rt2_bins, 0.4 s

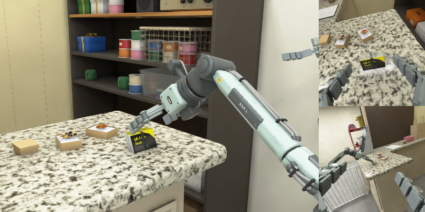R 392 1 1143, 34 94 -7, 84 -34 -42, 116. L 515 488 977, 77 1 -63, 2 -100 0, 103. Camera -69 1002 1218, 71 -66 -24, -68 -73 1

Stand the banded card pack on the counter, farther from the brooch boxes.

0 128 128 128 128 128 128 0 135 128 120 128 128 128 29
